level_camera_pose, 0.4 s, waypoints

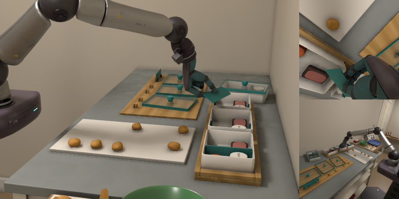R 201 354 1227, 87 49 -1, -46 83 33, 0, tips 15 40 124, 24 53 125, 6 54 125, -10 43 56, -22 42 51. Base. Camera 1322, 0 30 96, 100 0 0
R550589557587549499454583533000t500500500i500500500m500500500r500500500l500500500 B500500500

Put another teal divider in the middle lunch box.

R551588554581558492452575546000t501512496i499496499m500493496
